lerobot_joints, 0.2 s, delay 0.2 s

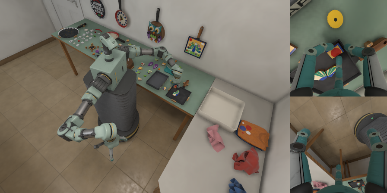R joints 143 93 -118 108 -147 151 26, 312 -539 204, 0 0 -100, -31 95 0, 142, tips 0 -82 147, 71 41 147, -71 41 147. L joints 82 38 -89 85 -146 113 83, 578 295 31, 9 25 -96, 28 92 26, 34, tips 0 25 146, 22 -10 146, -23 -11 146. Torso joints 321. Base. Camera 551 -760 1128, -16 58 -80, 94 33 5
{"right_j1.pos": 142.5, "right_j2.pos": 92.6, "right_j3.pos": -117.6, "right_j4.pos": 107.6, "right_j5.pos": -147.1, "right_j6.pos": 151.5, "right_j7.pos": 25.7, "right_grip.pos": 100, "right_thumb_x.pos": 0.0, "right_thumb_y.pos": -81.8, "right_thumb_z.pos": 146.7, "right_index_x.pos": 70.7, "right_index_y.pos": 40.8, "right_index_z.pos": 146.7, "right_middle_x.pos": -70.7, "right_middle_y.pos": 40.8, "right_middle_z.pos": 146.7, "left_j1.pos": 82.3, "left_j2.pos": 38.5, "left_j3.pos": -89.1, "left_j4.pos": 85.4, "left_j5.pos": -146.5, "left_j6.pos": 112.8, "left_j7.pos": 83.5, "left_grip.pos": 24, "left_thumb_x.pos": 0.0, "left_thumb_y.pos": 24.7, "left_thumb_z.pos": 146.3, "left_index_x.pos": 21.8, "left_index_y.pos": -10.5, "left_index_z.pos": 146.0, "left_middle_x.pos": -22.9, "left_middle_y.pos": -11.4, "left_middle_z.pos": 146.4, "t1.pos": 321.2, "forward.pos": 0.0, "left.pos": 0.0, "turn_left.pos": 0.0}

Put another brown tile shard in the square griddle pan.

{"right_j1.pos": 142.5, "right_j2.pos": 92.6, "right_j3.pos": -117.5, "right_j4.pos": 107.6, "right_j5.pos": -147.2, "right_j6.pos": 151.5, "right_j7.pos": 25.6, "right_grip.pos": 100, "right_thumb_x.pos": 0.0, "right_thumb_y.pos": -81.8, "right_thumb_z.pos": 146.7, "right_index_x.pos": 70.7, "right_index_y.pos": 40.8, "right_index_z.pos": 146.8, "right_middle_x.pos": -70.7, "right_middle_y.pos": 40.8, "right_middle_z.pos": 146.8, "left_j1.pos": 85.7, "left_j2.pos": 39.3, "left_j3.pos": -89.2, "left_j4.pos": 87.0, "left_j5.pos": -145.6, "left_j6.pos": 116.0, "left_j7.pos": 83.3, "left_grip.pos": 27, "left_thumb_x.pos": 0.0, "left_thumb_y.pos": 27.9, "left_thumb_z.pos": 146.4, "left_index_x.pos": 24.6, "left_index_y.pos": -14.8, "left_index_z.pos": 146.8, "left_middle_x.pos": -24.2, "left_middle_y.pos": -14.2, "left_middle_z.pos": 146.9, "t1.pos": 321.2, "forward.pos": 0.0, "left.pos": 0.0, "turn_left.pos": 0.0}
